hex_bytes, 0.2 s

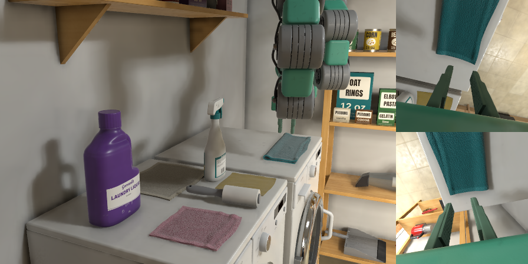R 476 356 1719, 0 100 1, -91 0 40, 35. L 331 357 1400, 0 100 0, 92 0 -40, 35. Base. Camera 471, 0 24 97, 100 1 0

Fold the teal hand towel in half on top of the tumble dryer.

7F8833754800800800A998017C875180E800800A8F800800800
